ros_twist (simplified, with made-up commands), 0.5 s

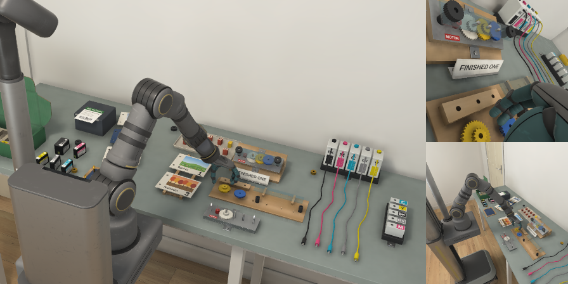R 474 -186 50, 0 0 -100, 43 -90 0, 46, tips 13 10 105, 20 69 106, 5 69 106. Base. Camera -894 -551 1166, 79 24 -56, 33 -94 7

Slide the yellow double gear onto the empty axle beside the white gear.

twist: {linear: {x: 0.004, y: -0.011, z: -0.057}, angular: {x: 0.00, y: 0.00, z: -0.03}}
gripper: {position: 0.046}
thumb: {thumb_x: 0.000, thumb_y: 0.000, thumb_z: 0.000}
index: {index_x: 0.000, index_y: 0.000, index_z: 0.000}
middle: {middle_x: 0.000, middle_y: 0.000, middle_z: 0.000}
cmd_vel: {linear: {x: 0.000, y: 0.000}, angular: {z: 0.000}}
